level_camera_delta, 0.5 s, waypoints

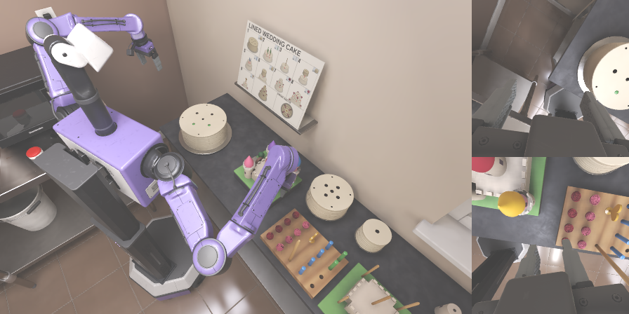R 136 811 477, 5 100 9, 85 1 -53, 34. L -428 719 1141, 7 99 12, 85 0 -53, 94. Base. Camera 1073, -1 79 61, 100 2 0

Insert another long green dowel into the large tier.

R633557357499500500500 L500500500 B500500500
